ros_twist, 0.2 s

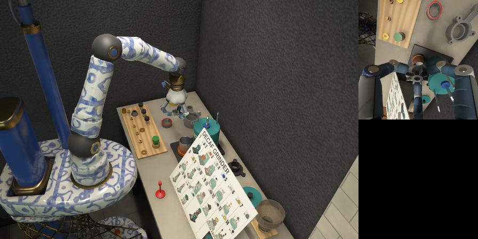R 407 278 1011, 0 -1 -100, 99 12 0, 39, tips 0 -29 133, 23 13 132, -24 13 133. Base. Camera 330 -799 1957, 6 74 -67, 100 -6 2

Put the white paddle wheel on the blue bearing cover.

twist: {linear: {x: 0.202, y: -0.034, z: 0.099}, angular: {x: 0.00, y: 0.00, z: 0.00}}
gripper: {position: 0.024}
thumb: {thumb_x: 0.000, thumb_y: 0.000, thumb_z: 0.000}
index: {index_x: 0.000, index_y: 0.000, index_z: 0.000}
middle: {middle_x: 0.000, middle_y: 0.000, middle_z: 0.000}
cmd_vel: {linear: {x: 0.000, y: 0.000}, angular: {z: 0.00}}
